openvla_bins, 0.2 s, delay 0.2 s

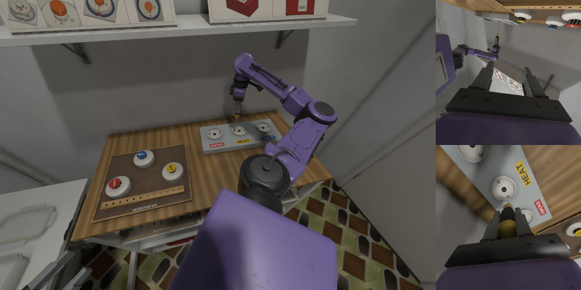R 102 -185 738, 0 65 76, -24 74 -63, 30. L -344 289 349, 46 -63 62, -89 -34 30, 60. Base. Head -62 49. Camera 647, 0 -66 -75

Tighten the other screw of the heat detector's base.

127 128 128 128 179 187 56 128 128 128 128 128 128 164 128 128 128 128 128
